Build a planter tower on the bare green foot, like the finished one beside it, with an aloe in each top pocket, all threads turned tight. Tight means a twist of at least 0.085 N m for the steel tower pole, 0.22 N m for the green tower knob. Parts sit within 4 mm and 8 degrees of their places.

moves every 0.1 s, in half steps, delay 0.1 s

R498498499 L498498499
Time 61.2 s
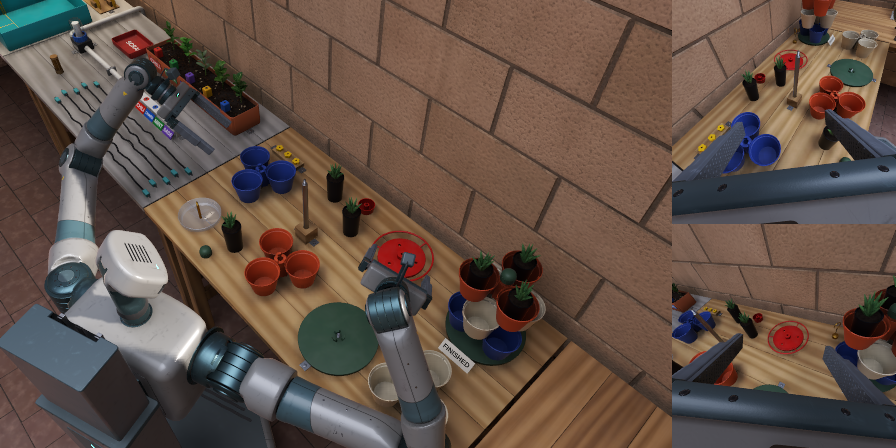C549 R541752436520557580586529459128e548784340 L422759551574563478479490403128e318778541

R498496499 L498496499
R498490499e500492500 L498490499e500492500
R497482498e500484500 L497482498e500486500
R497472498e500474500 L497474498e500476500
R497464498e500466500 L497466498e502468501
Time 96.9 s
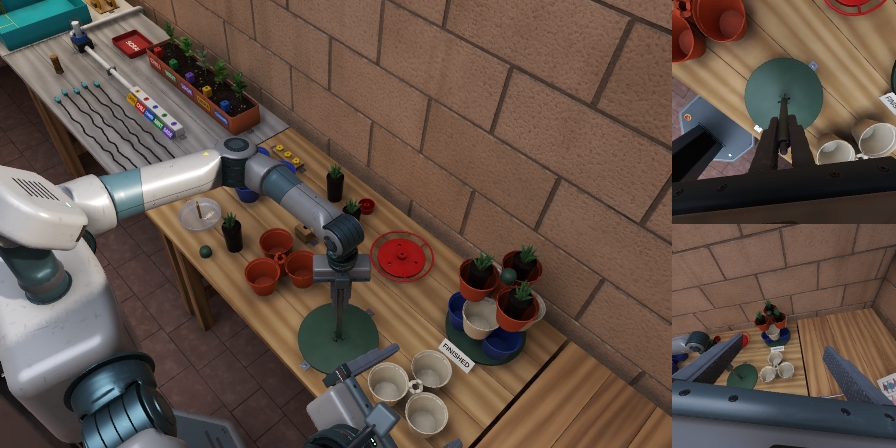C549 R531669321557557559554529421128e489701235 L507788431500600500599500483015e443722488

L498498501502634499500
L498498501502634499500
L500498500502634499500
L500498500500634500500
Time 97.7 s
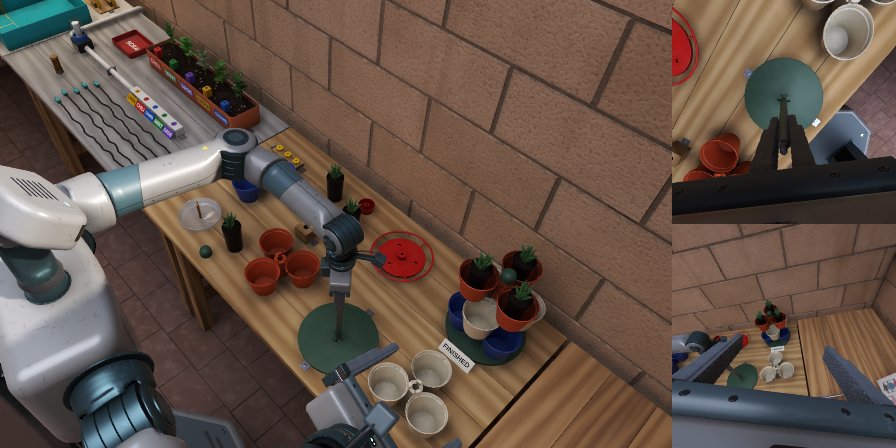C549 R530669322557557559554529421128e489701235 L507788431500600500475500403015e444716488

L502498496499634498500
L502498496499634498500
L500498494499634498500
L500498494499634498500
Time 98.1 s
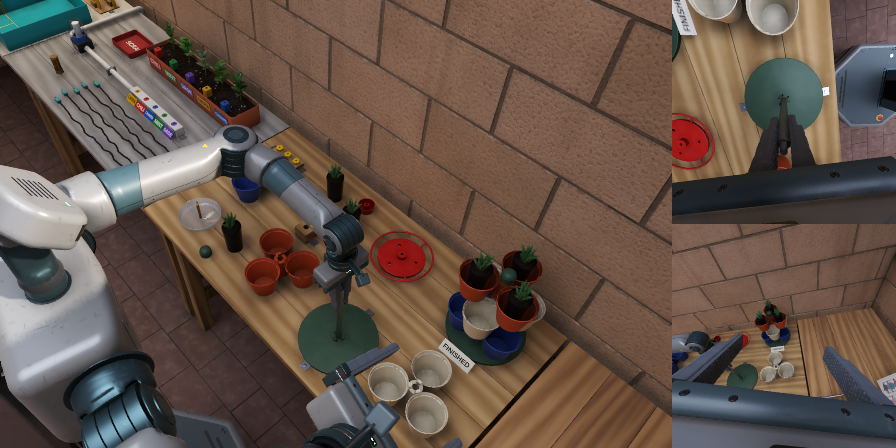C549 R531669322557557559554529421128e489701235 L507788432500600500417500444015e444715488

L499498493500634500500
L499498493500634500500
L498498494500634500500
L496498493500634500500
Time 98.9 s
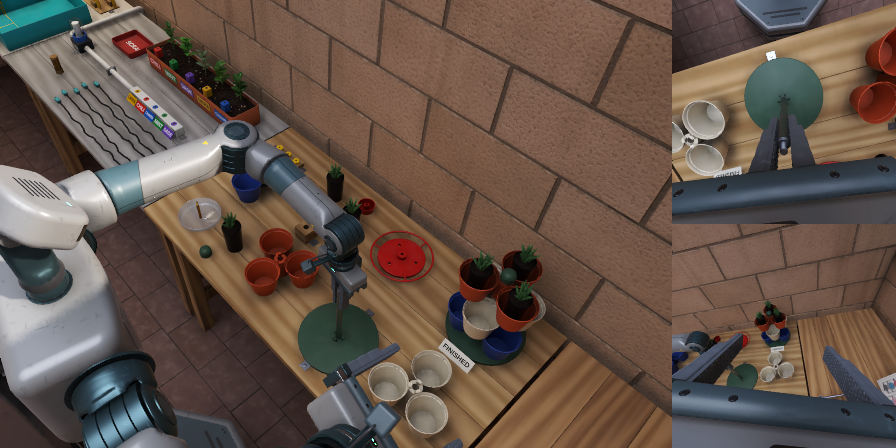C549 R531669322557557559554529421128e489701235 L508788431501600500451500587015e444712488

L493498495500634500500
L493498495500634500500
L495500497500626500500
L495498497501588502500
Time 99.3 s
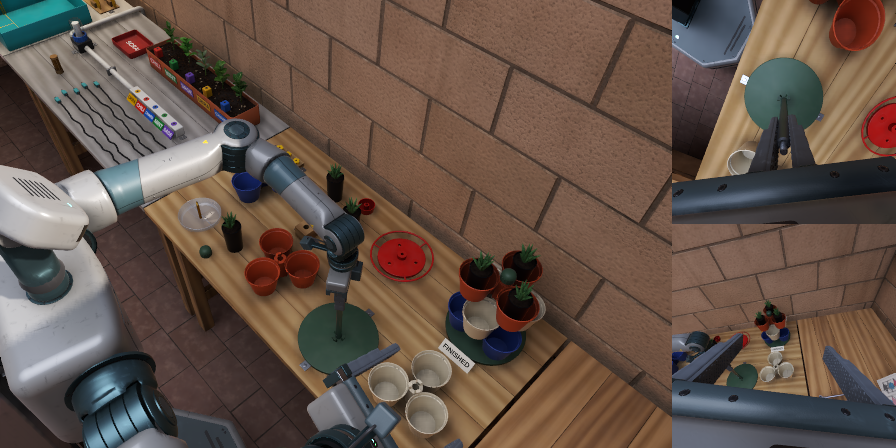C549 R531669321557557559554529421128e489701235 L508788431501600500540500592015e445710488

L493498498500544500500
hold
L494498500
hold
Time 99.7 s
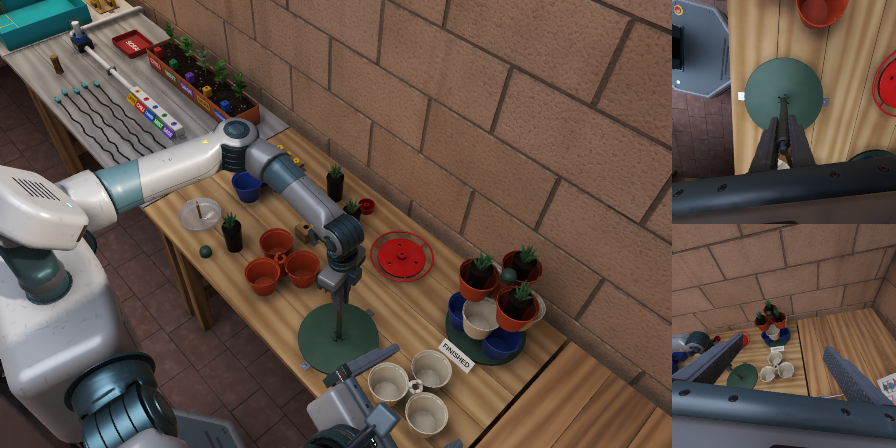C549 R531669322557557559554529421128e489701235 L508788431501600500557500582015e445710488

L494498500500492500512
L494498500500454500500
L497498500500410500500
L497500500500378500500
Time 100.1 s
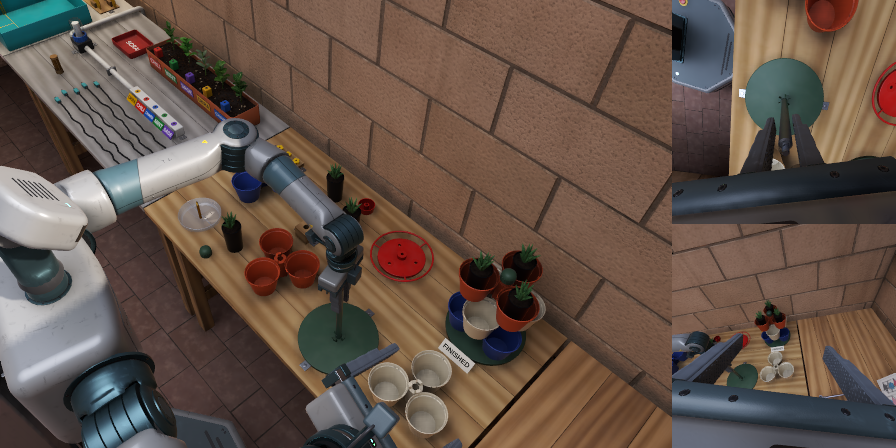C549 R530669321557557559554529421128e489701235 L507788431500600500536500593027e444710488

L497500500500368500500e505504493
L497498500500366500500
L498498501500366500500
L497498500500366500500
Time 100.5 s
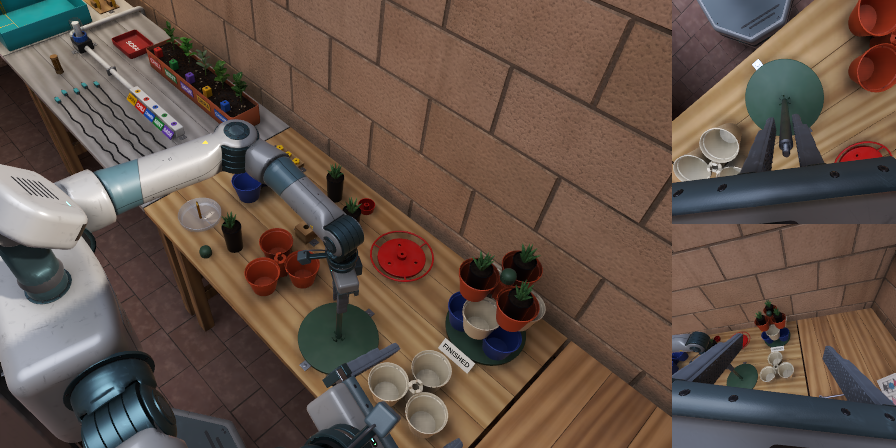C549 R531669322557557559554529421128e489701235 L507788431500600500465500594027e445711488

L497498500500368500500
L497498500499368498500
L496498501499366498500
L496498501499366498500
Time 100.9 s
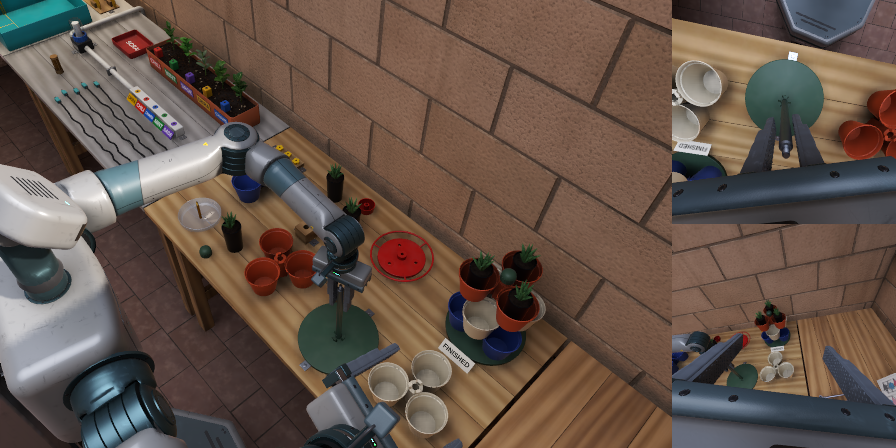C549 R531669321557557559554529421128e489701235 L507788431500600500404500528027e444713488

L496498501500366500500
L498498501500366500500
L498498501500366500500
L497498500500368500500
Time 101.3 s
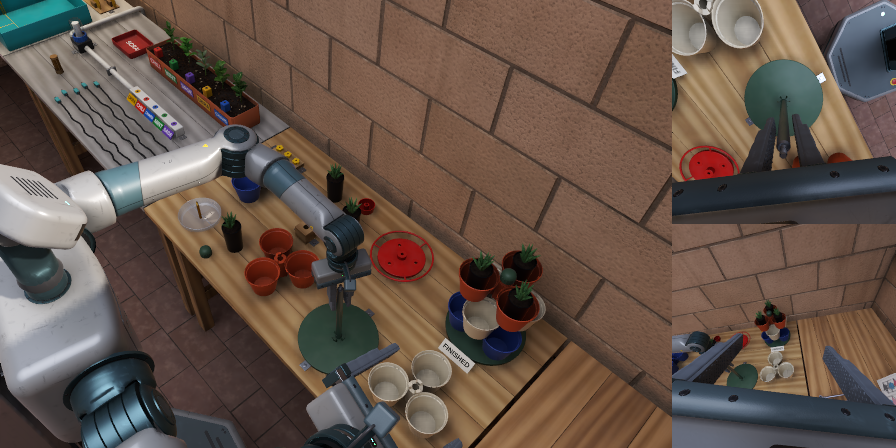C549 R531669321557557559554529421128e489701235 L507788431500600500415500448027e444715488

L497498500500368500500
L497498500500366500500
L497498500500366500500
L497498500502366499500
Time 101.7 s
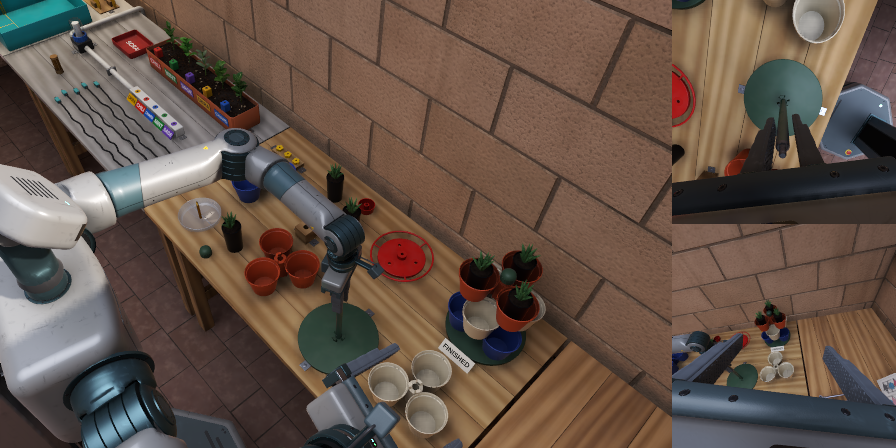C549 R531669322557557559554529421128e489701235 L507788431500600500480500402027e444717488

L498498501502366499500
L497498500502366499500e500508497
L496498501499368498500
L496498501500368500500
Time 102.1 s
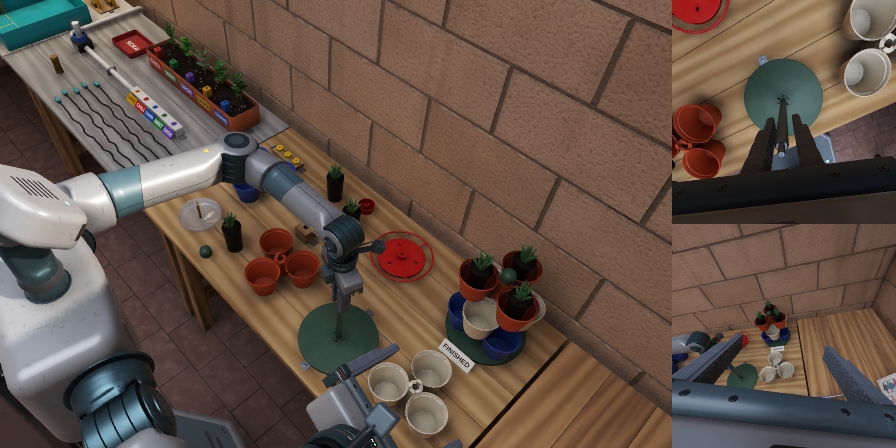C549 R531669322557557559554529421128e489701235 L507788431500600500551500414027e444719487

L497498503500366500500
L498498501500366500500
L497498500500366500500
L497500500500368500500
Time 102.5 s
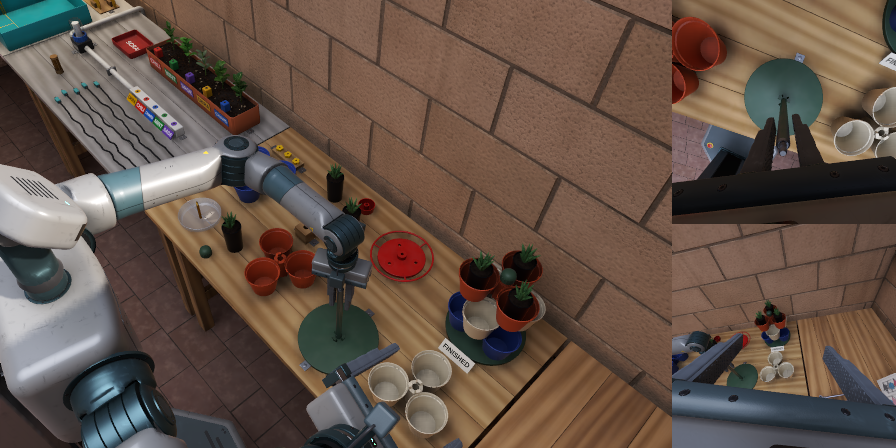C549 R531669322557557559554529421128e489701235 L507788431500600500599500489027e443722487

L497498500500382500473
L497498500500456500500
L497498500500540500500
L497498500500600500500
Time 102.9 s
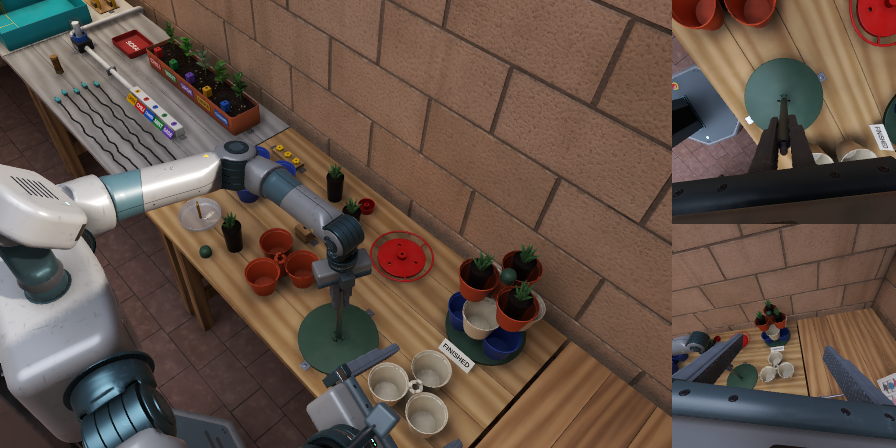C549 R531669322557557559554529421128e489701235 L507788431500600500597500524015e443724487

L497498500500620500500
L497498500500624500500
L497498500500626500500
L497498500500626500500
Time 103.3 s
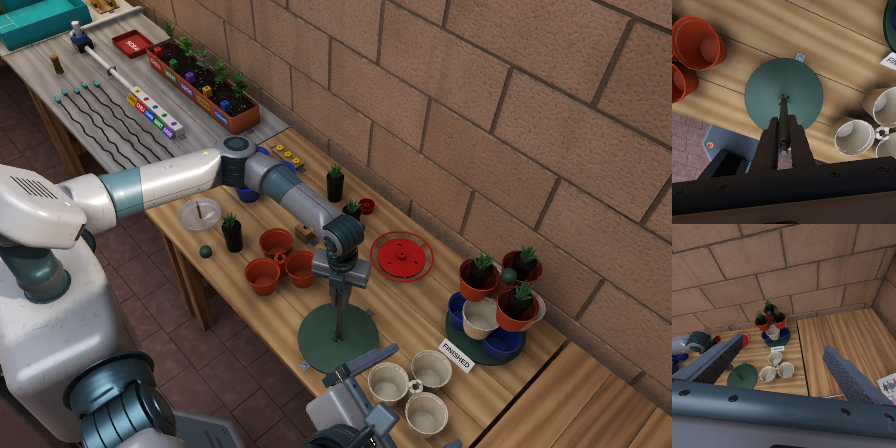C549 R530669322557557559554529421128e489701235 L507788431500600500587500451015e443721487

L498498501500626500500
L500498500500624500500
L500498500500624500500
L500498500500626500500
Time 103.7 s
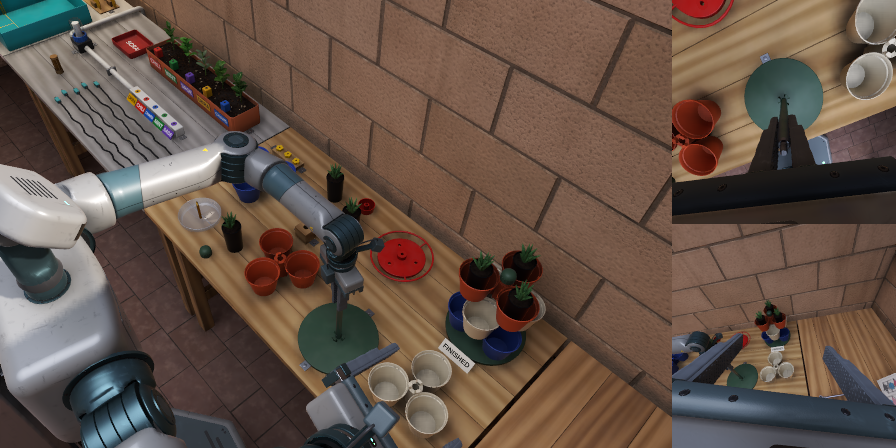C549 R530669322557557559554529421128e489701235 L507788431500600500537500407015e444719488

L500500497500626500500
L500500497500626500500
L500500497500626500500
L500500497500626500500
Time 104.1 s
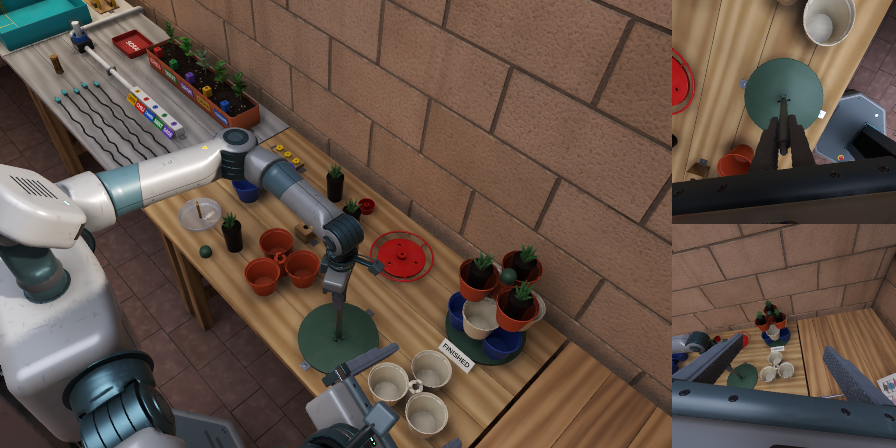C549 R530669322557557559554529421128e489701235 L507788431500600500452500412015e444716488

L499500496500626500500
L499500496500624500500
L499500496500624500500
L499500496500626500500
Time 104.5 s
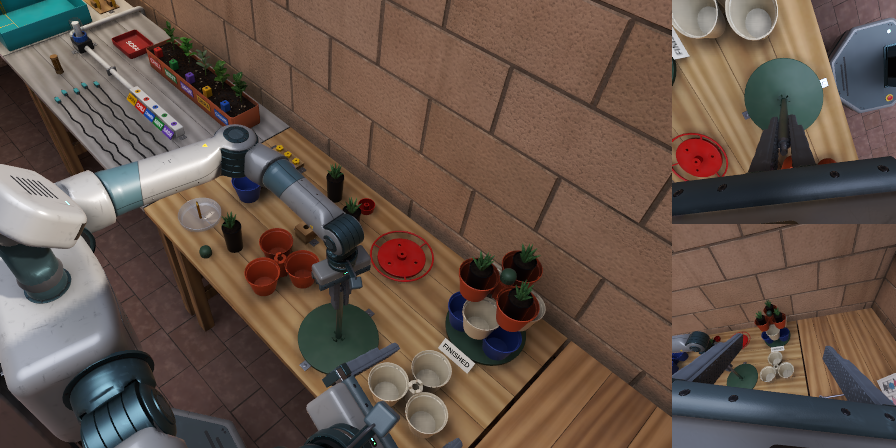C549 R531669322557557559554529421128e489701235 L507789432500600500405500470015e444714488

L498500494500626500500
L498500494500626500500
L498500494500626500500
L498500494500628500500
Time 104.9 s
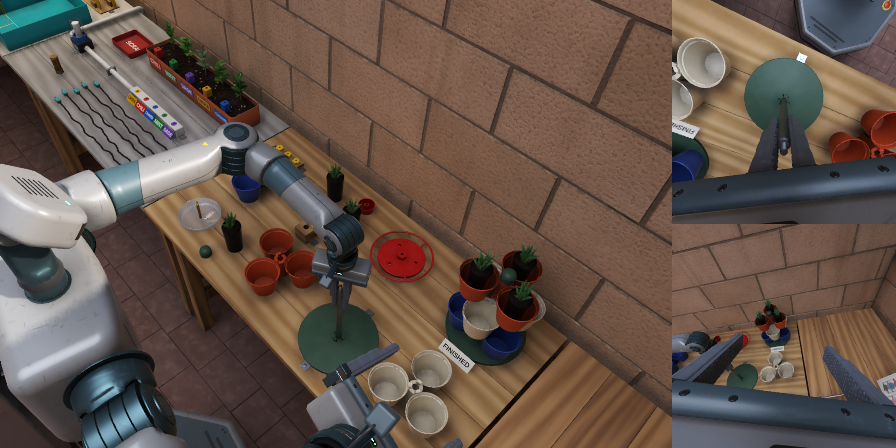C549 R531669322557557559554529421128e489701235 L507789431500600500407500537016e444713488

L497500497500620500500
L499500498500584500500
L500500500500542500500
hold
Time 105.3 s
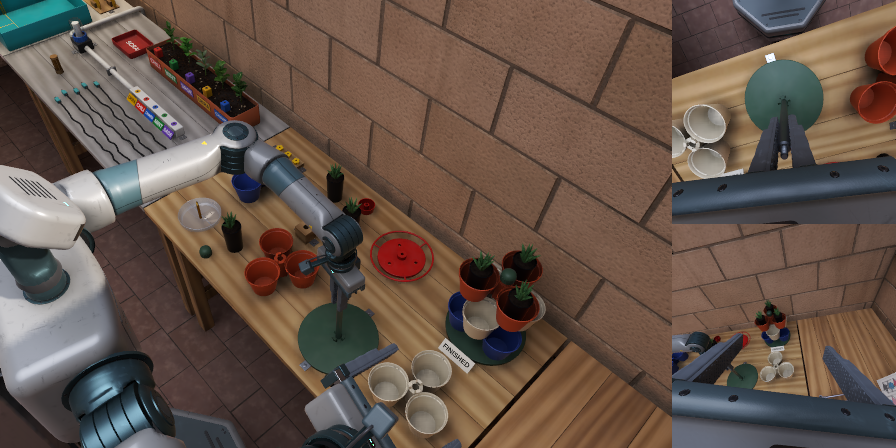C549 R530669321557557559554529421128e489701235 L507789431500600500448500585015e444712488

L502500499500504500500
hold
hold
L502500499500502500540
L502500499500502500540
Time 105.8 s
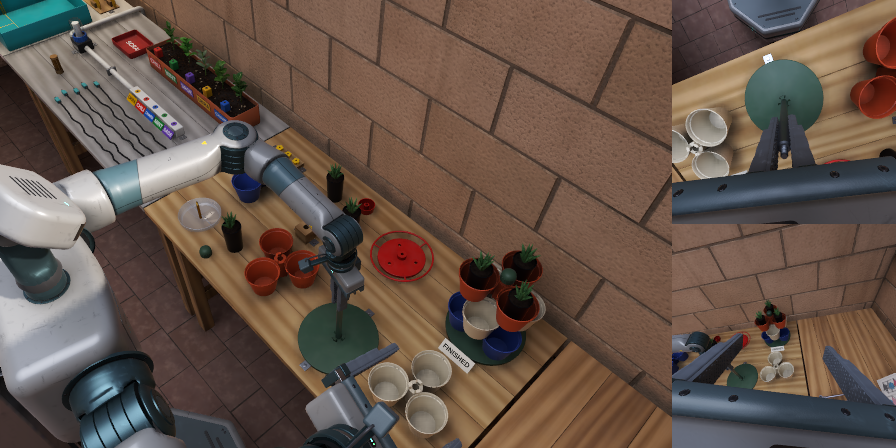C549 R530669322557557559554529421128e489701235 L507789431500600500449500586017e444712488

L500500500500500500539
hold
hold
hold
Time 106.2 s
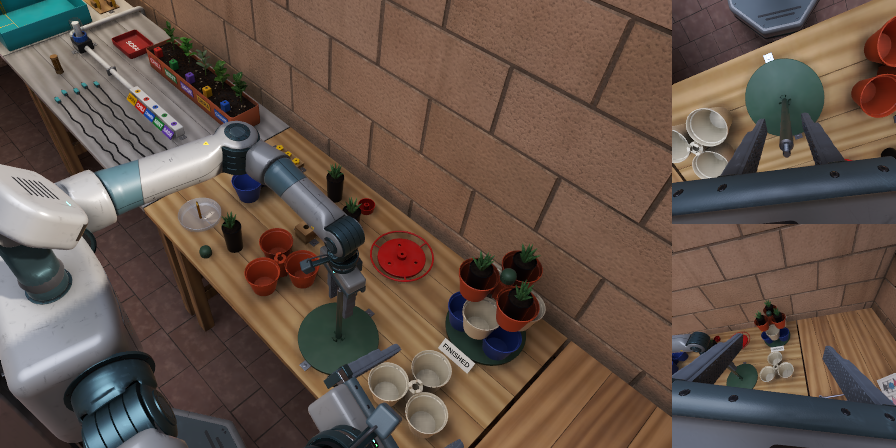C549 R531669321557557559554529421128e489701235 L507789431500600500449500586056e445712488

hold
hold
hold
hold
hold
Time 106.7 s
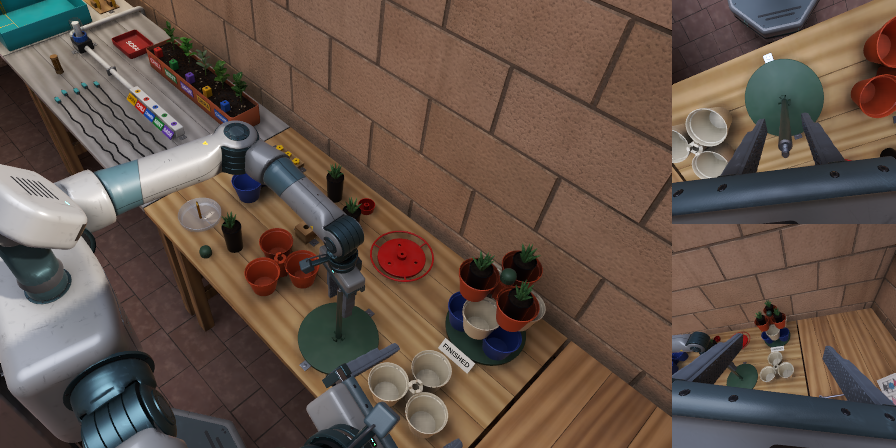C549 R531669321557557559554529421128e489701235 L507789431500600500449500586056e445712488

L497462500
L497426500500500500503
L497390503500496500500
L492380507498490501505
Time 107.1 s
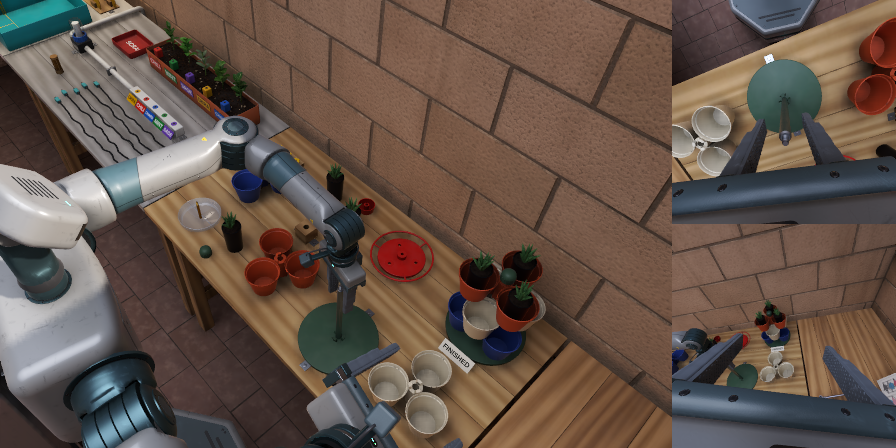C549 R531669322557557559554529421128e489701235 L507779431500600500449500586059e445706489

L491386514497476503500
L487404522497464505505
L484424527497458505500
L482438531497456505504
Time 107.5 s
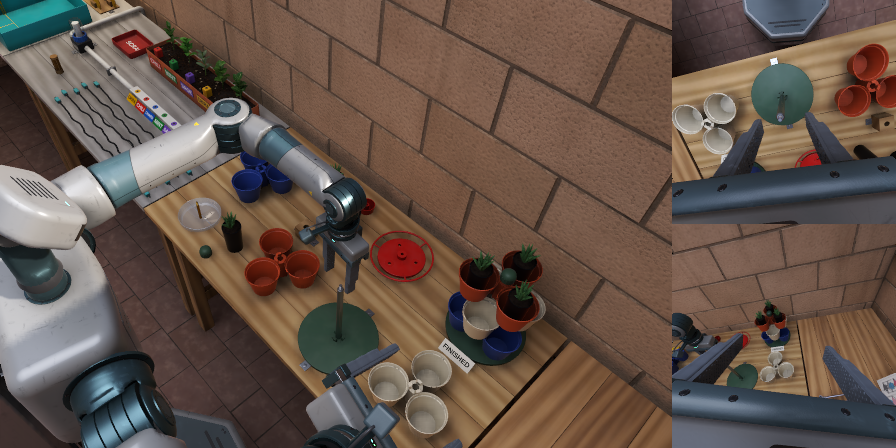C549 R531669321557557559554529421128e489701235 L506761434498600498434500575067e442696491

L479454537495454504500e474470525
L474470541495454504505e469484532
L470484547494454502500e465494539
L468494552494456502504e462504541
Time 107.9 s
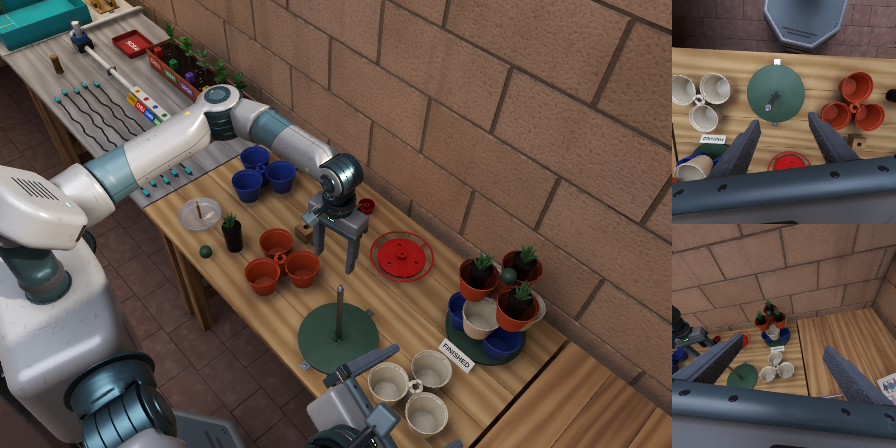C549 R531669321557557560554529421128e489701235 L503754440497600495417500556076e438692495

L465504554493456504500e457508542
L465508557493456504505
L463512558494454502500
L465514560496454501505
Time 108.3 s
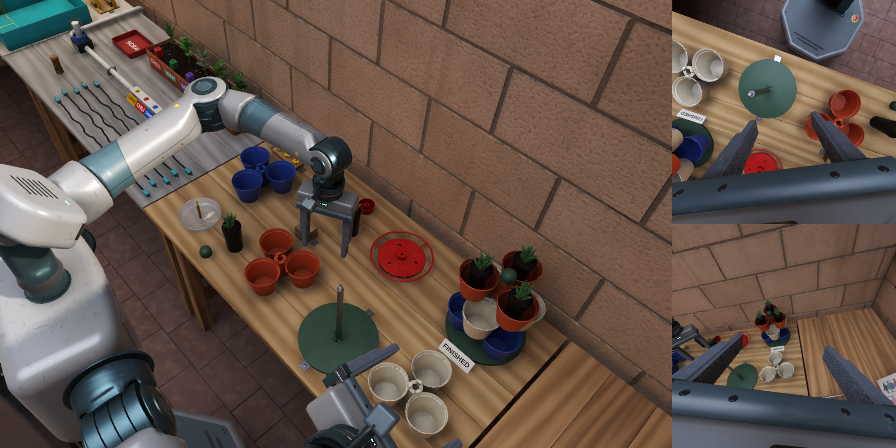C549 R531669322557557559554529421128e489701235 L496755451497599490404500527085e427693506

L463520561494454502500
L462522562493456501504
L462524562493456501500
L463524561494456500505
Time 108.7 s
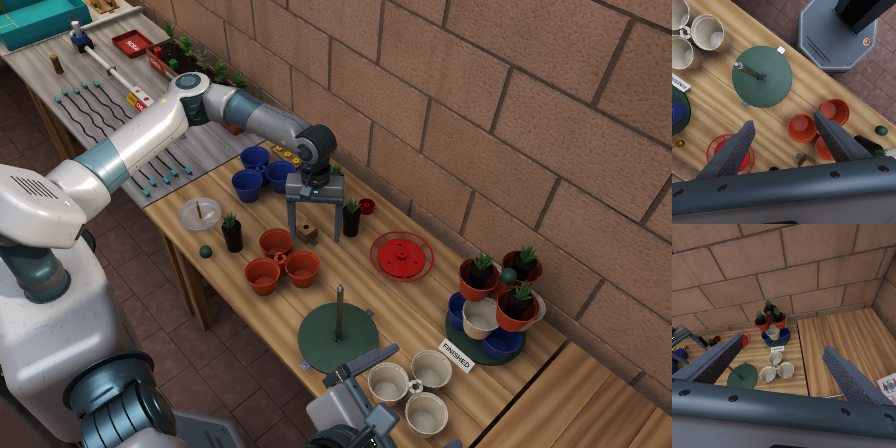C549 R531669322557557560554529421128e489701235 L490760462500599485400500499094e416697514

L463524561494456500500
L463524561494456500504
L462524562493454498500
L463522564495454497503
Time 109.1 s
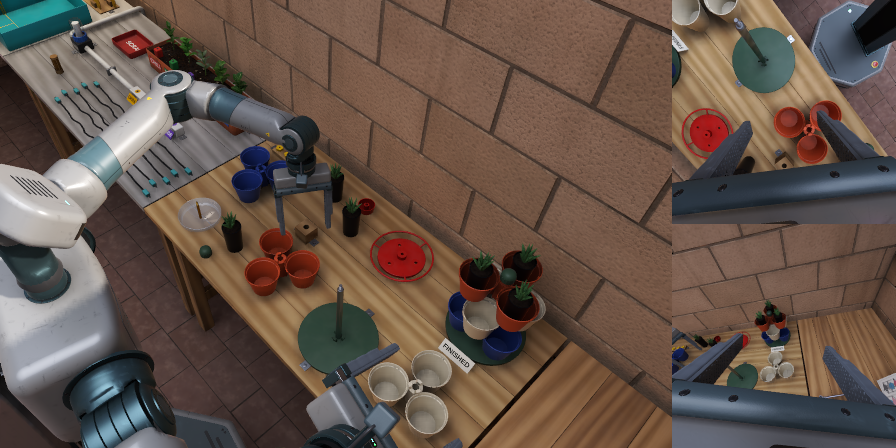C549 R531669322557557560554529421128e489701235 L485764471504598483403500475103e406700519

L463524564495454497500e427512529
L463524561495456497503
L463526561495456497500
L463526561495456497503
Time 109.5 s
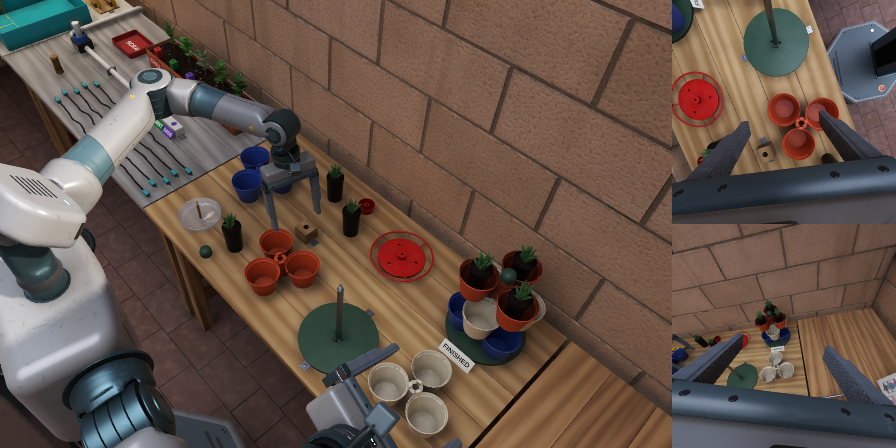C549 R531669322557557560554529421128e489701235 L478768483511598481414500449109e392702524

L462526562495454497500
L463528561495454497500
L462528562496456495500
L463528561496456495504
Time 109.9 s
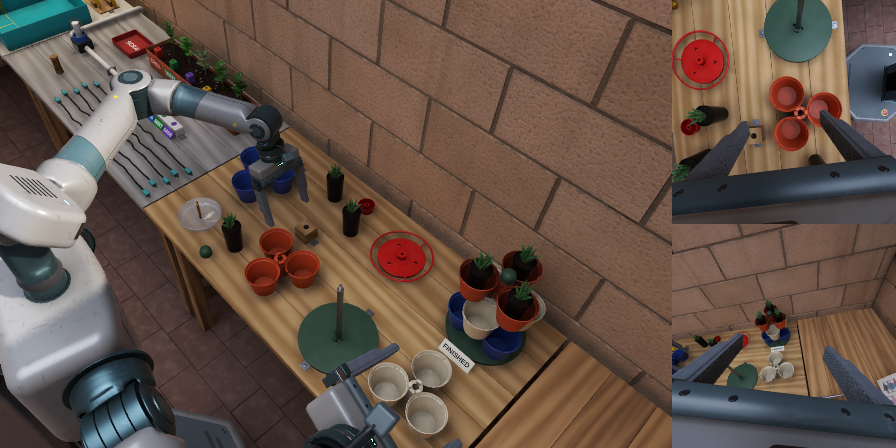C549 R530669322557557560554529421128e489701235 L472773494519597482432500426112e379706528

L460528561498456494500
L462528560498454494500
L460530561498454494500
L460530561498456494500e435506501
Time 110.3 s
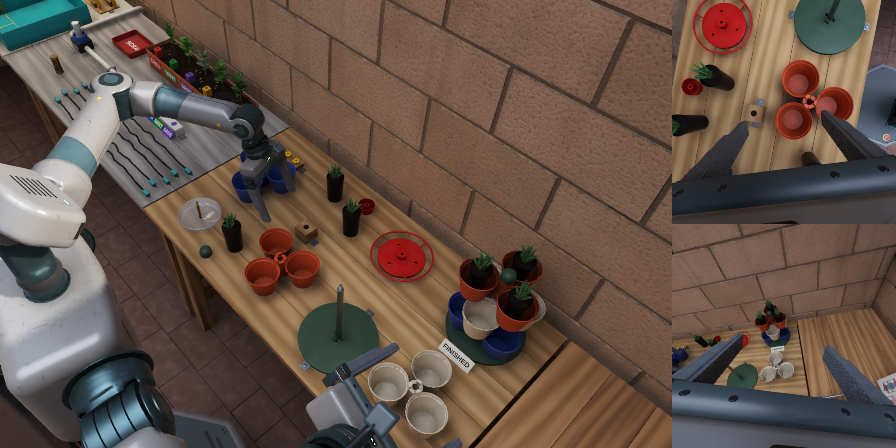C549 R530669322557557559554529421128e489701235 L465779506527595488459500409116e362709529

L460530561498456494500
L460530561499456493503
L460530561500454494500
L460530561500454494500
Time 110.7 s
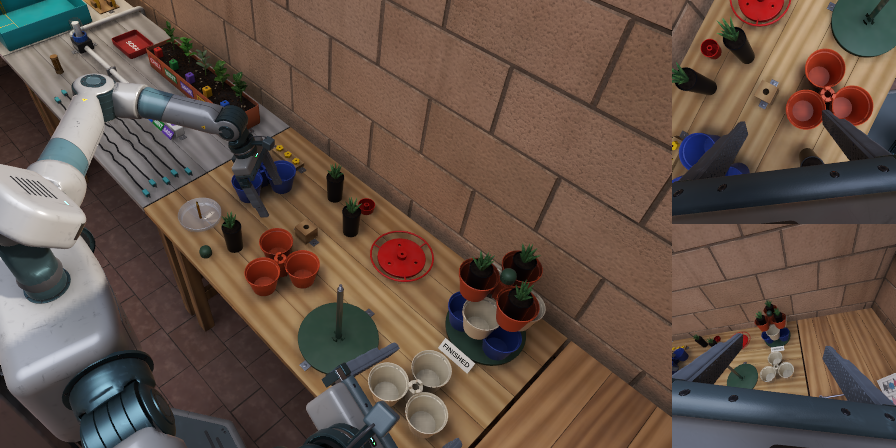C549 R530669322557557559554529421128e489701235 L458785516533594494482500402119e354710529

L460530561500454494500
L459530562499456493503
L459530562500456494500
L460530564502456493500
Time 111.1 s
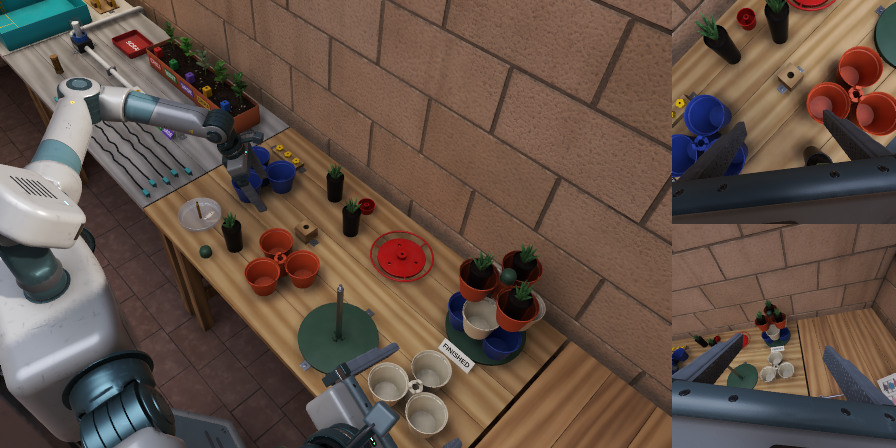C549 R530669322557557559554529421128e489701235 L452790527536593503510499401122e344712528

L459530562503454495500
L457530564502454493500
L457530564503454495500e473502494
L457530564503456495504e480498496
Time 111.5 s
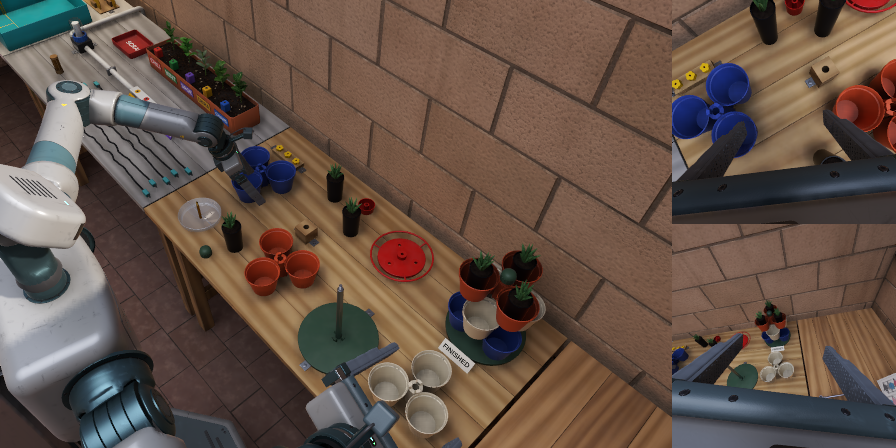C549 R530669322557557559554529421128e489701235 L443797540537591516541499409122e336713526

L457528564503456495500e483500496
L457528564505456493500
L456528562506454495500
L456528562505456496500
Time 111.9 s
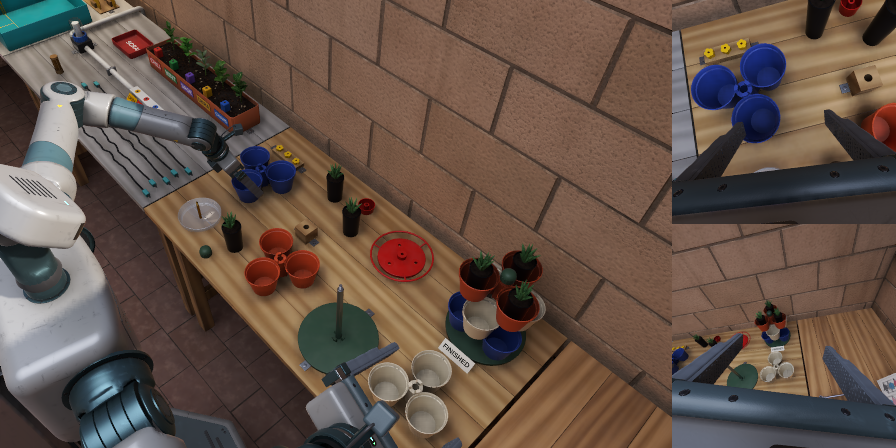C549 R530669322557557559554529421128e489701235 L437802550535590527562499421126e333713525

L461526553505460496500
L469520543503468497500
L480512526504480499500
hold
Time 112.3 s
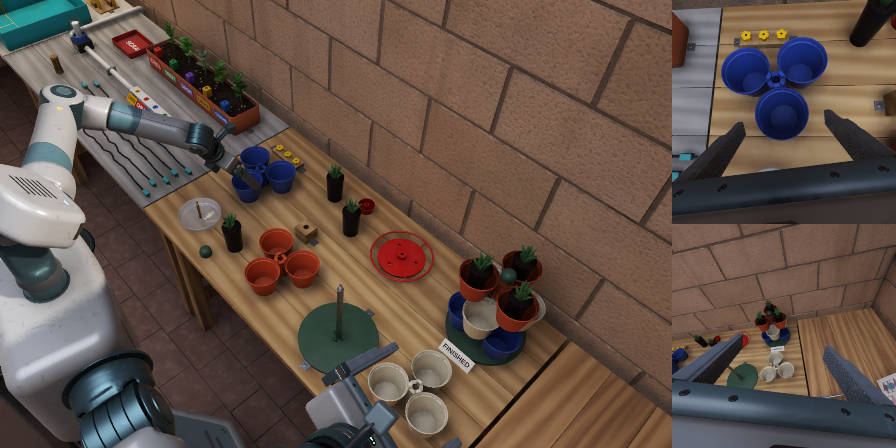C549 R530669322557557559554529421128e489701235 L430806560529589537579500439126e332715525

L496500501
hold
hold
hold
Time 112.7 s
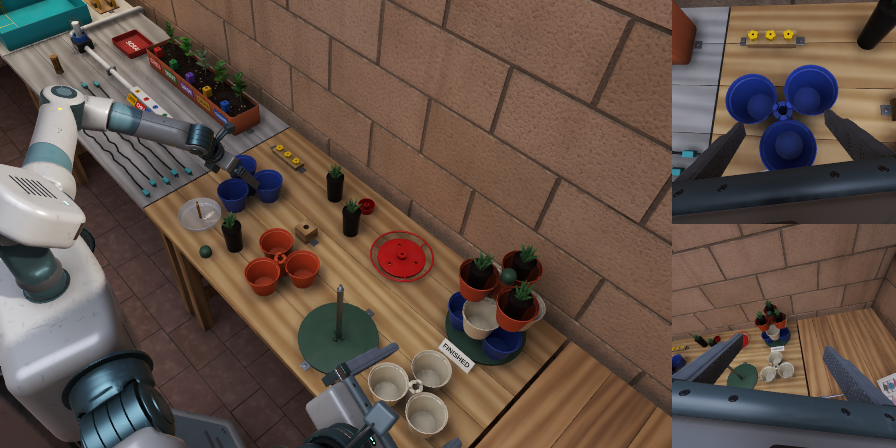C549 R530669322557557559554529421128e489701235 L430807560528588538580500440126e332716525

hold
L479496473
L461496452
L450512440
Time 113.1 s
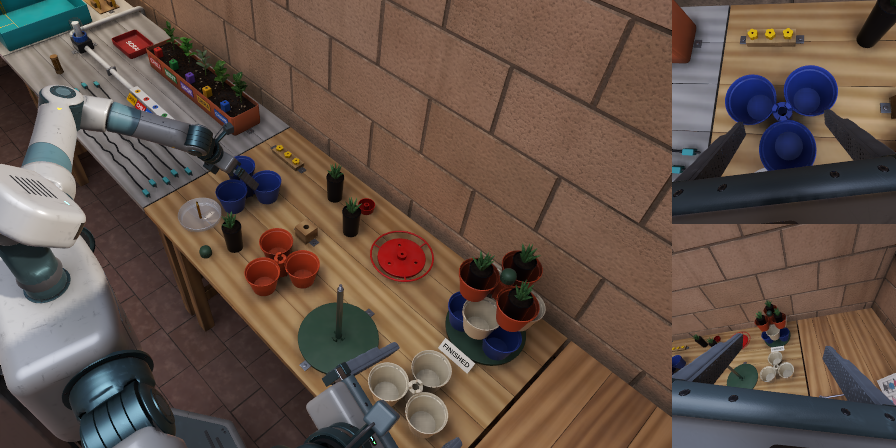C549 R531669322557557559554529421128e489701235 L428807558528588538580500440126e331715525

L455532449
L479560476
L504572507
L518570524
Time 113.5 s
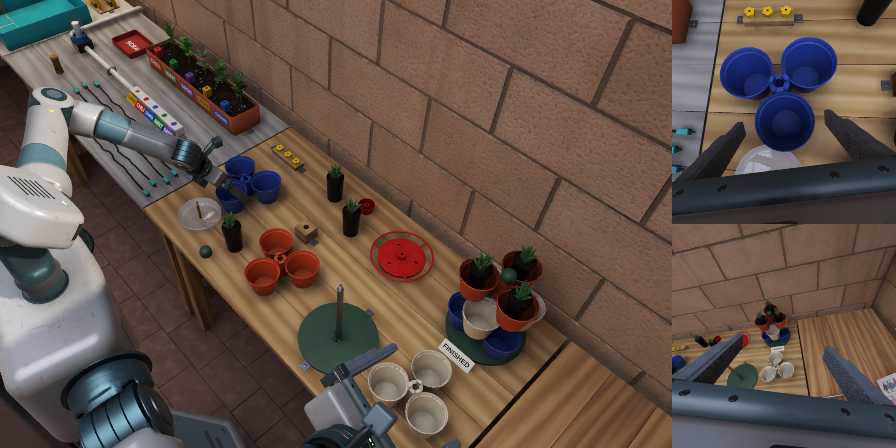C549 R530669322557557559554529421128e489701235 L422815551528588538580500440126e328717523

L517556522
L509530513
hold
hold
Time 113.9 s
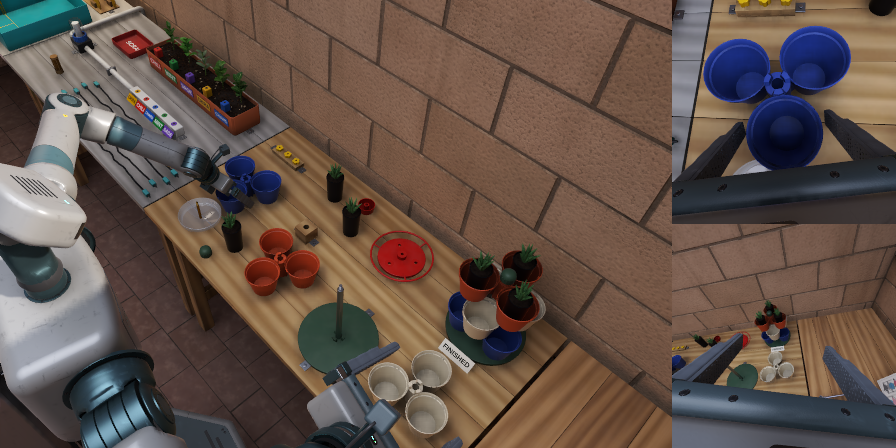C549 R530669322557557559554529421128e489701235 L425823555528588537580500440126e332721524

L499498498499500498463
Le504496502
L500500500500500500500
hold
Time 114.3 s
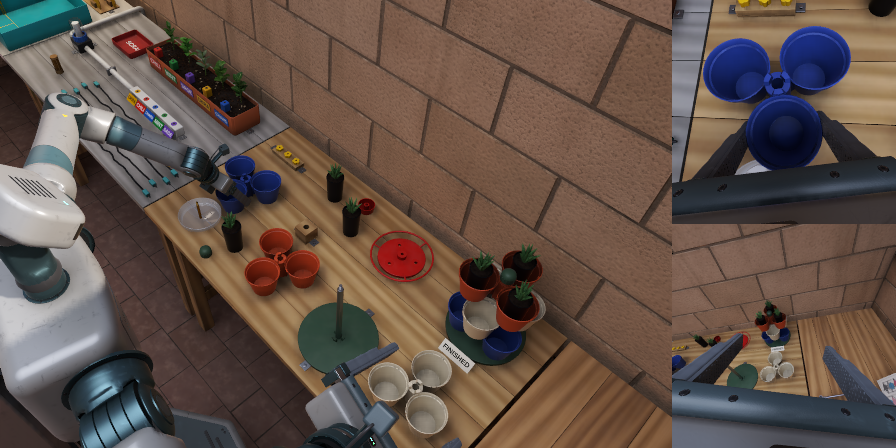C549 R530669322557557559554529421128e489701235 L425823554528588537580500440099e332721524

hold
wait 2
L500464494500502500500
L504426489500506500500
L513388478502514499500
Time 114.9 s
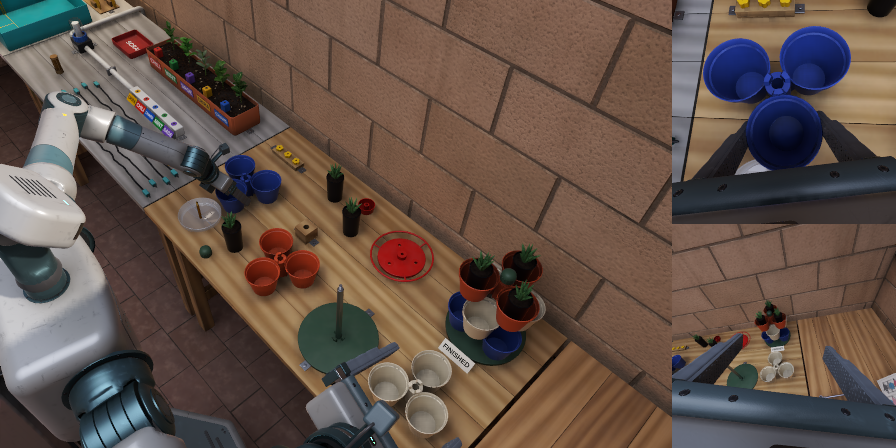C549 R530669322557557559554529421128e489701235 L425820554528589537579500439099e332720524

L517376467500520500500
L523370456500524500500
L526372454500526500500
L527372452502528499500e485464497
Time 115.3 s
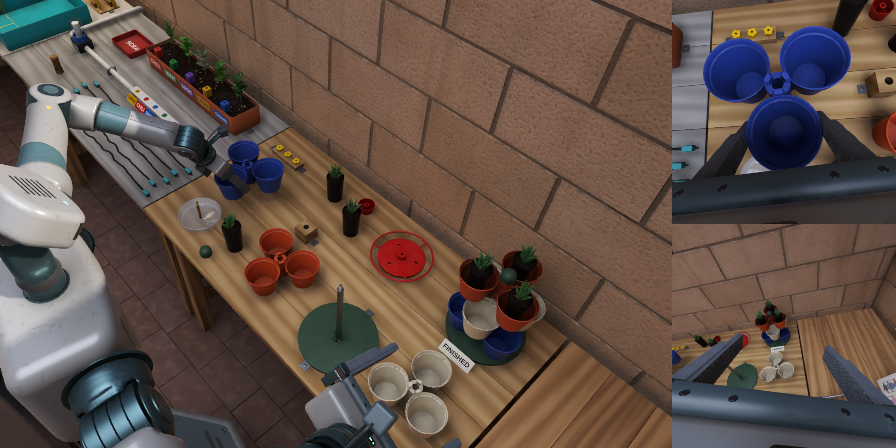C549 R530669322557557559554529421128e489701235 L428798548533589533571500430099e326713523

L529374448502528499500e492466499
L531378441500528500500
L537386433499530498500
L545396421499530498500
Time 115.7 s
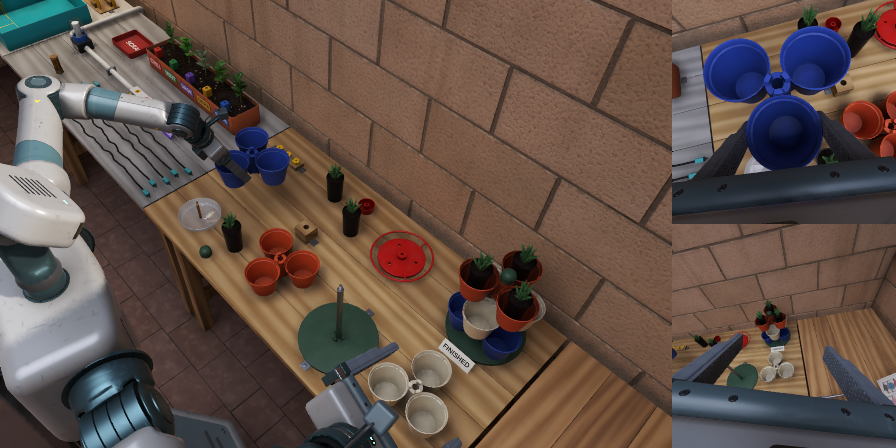C549 R530669322557557559554529421128e489701235 L435774537539588526556500417099e324706523

L550408411500532500500
L557420401500532500500
L561432394500532500500e568486520
L563444390499530498500e578484520
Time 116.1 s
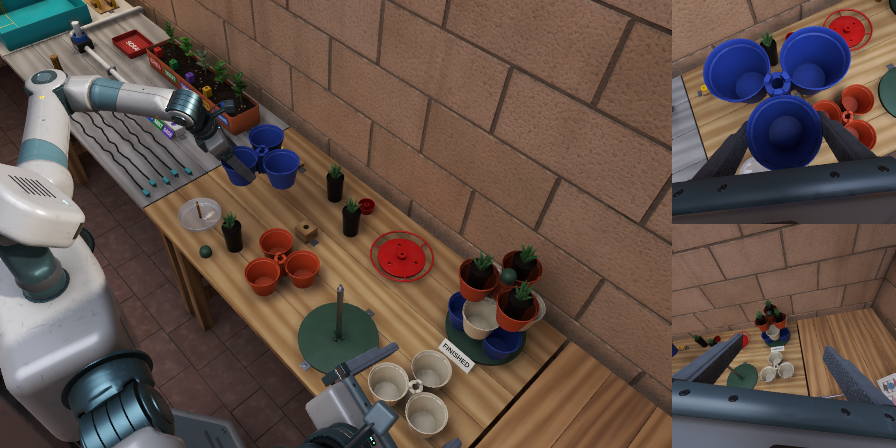C549 R530669322557557559554529421128e489701235 L444760523542589519541500409099e330705525

L565456386499530498500e588486519
L565466383499528498500e598490515
L567474381500528497500e607492510
L568480380502528499500e611490509
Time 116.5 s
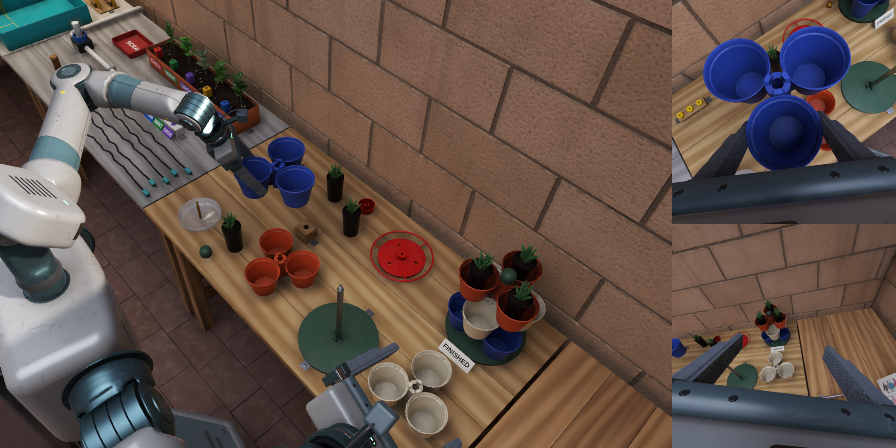C549 R530669322557557559554529421128e489701235 L457752499546588510522500402099e350702529

L568484380500528500500
L568486380499528498500
L567488379499528498500
L565494380499528498500e625498482
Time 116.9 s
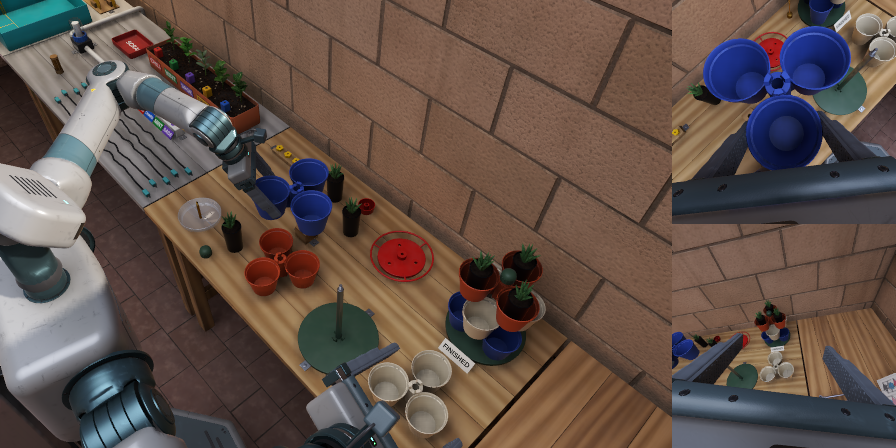C549 R531669322557557559554529421128e489701235 L470750478546589502504500400099e372701529

L565496380499528498500e628498474
L565500380499528498500e627500466
L565504380499528498500e622502460
L565510380499528498500e621508456
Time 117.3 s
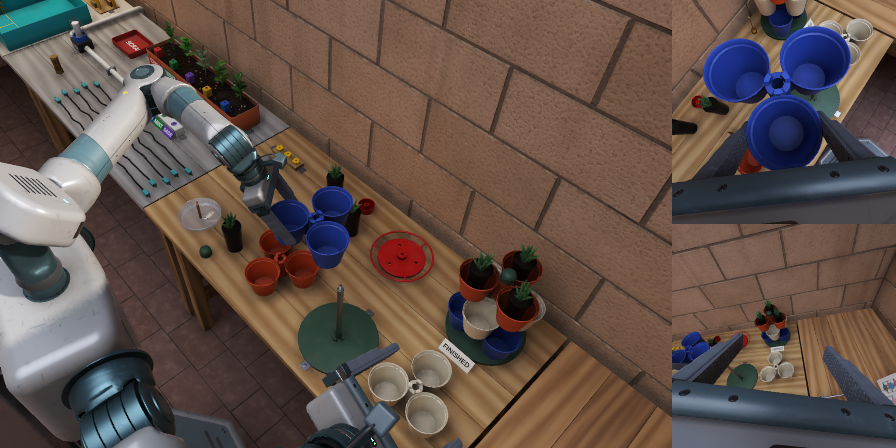C549 R531669322557557559554529421128e489701235 L481750459546589495489500401099e390700525

L564514384500526497500e613512450
L555512399500524497500e597512453
L541518419499520498500e575514459
L525510452499512498500
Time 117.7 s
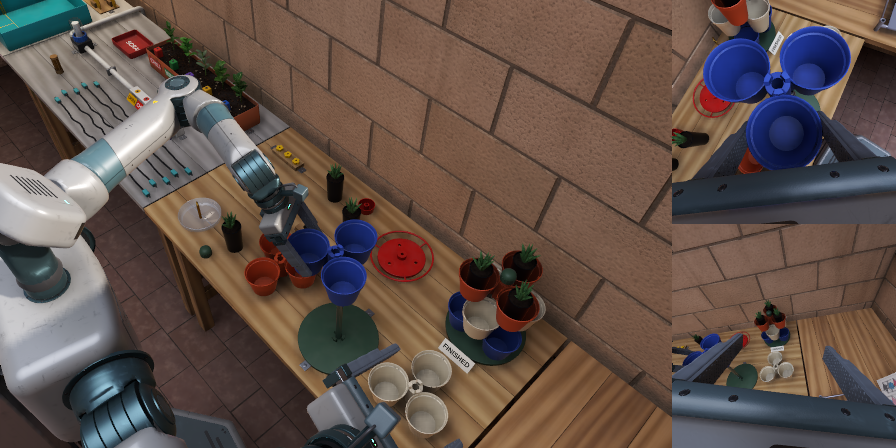C549 R531669321557557559554529421128e489701235 L494754437544589487472500404099e414702515

L509502479
hold
hold
hold
